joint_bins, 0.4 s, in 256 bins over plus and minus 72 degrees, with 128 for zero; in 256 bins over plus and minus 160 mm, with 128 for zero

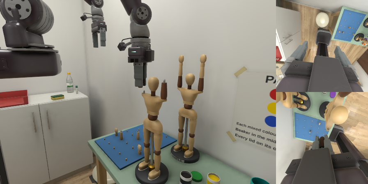R joints 27 4 50 94 1 31 36, 358 -340 320, 1 1 -100, -90 -44 -1, 18. L joints -14 11 4 109 0 56 14, 401 104 490, 0 0 -100, 0 -100 0, 94. Torso joints 853. Base. Camera 24 -757 400, 60 77 -21, 79 -61 0

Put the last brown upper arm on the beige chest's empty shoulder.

136 130 127 126 127 129 119 0 128 128 128 128 128 128 128 255 128 128 128 128
